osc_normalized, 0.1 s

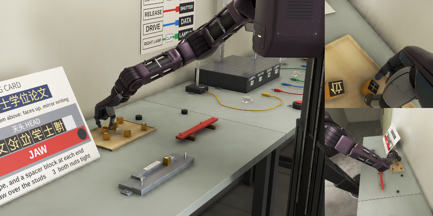R 536 -326 834, 0 0 -100, 87 -50 0, 15, tips 13 19 104, 13 59 106, 5 36 62, -8 34 56, -18 33 50. Base. Camera 489 1350 1448, -8 -95 -31, -100 8 3

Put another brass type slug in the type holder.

[0.000, 0.002, -0.008, 0.000, 0.000, 0.000, 0.78, 0.000, 0.000, 0.000, 0.000, 0.000, 0.000, 0.000, 0.000, 0.000, 0.000, 0.000, 0.000, 0.000, 0.000, 0.000, 0.000, 0.000, 0.000]
